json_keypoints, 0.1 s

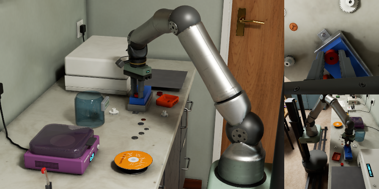R 457 -342 71, 0 -1 -100, 85 -53 0, 25. Camera 77 1369 752, 19 -91 -36, -98 -21 1
{"arm": {"points": [457.2, -341.0, 191.2, 438.2, -329.7, 71.2, 476.0, -353.5, 71.3]}}

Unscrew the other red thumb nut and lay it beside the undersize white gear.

{"arm": {"points": [457.3, -341.5, 191.0, 447.1, -340.9, 71.0, 467.0, -342.7, 71.0]}}
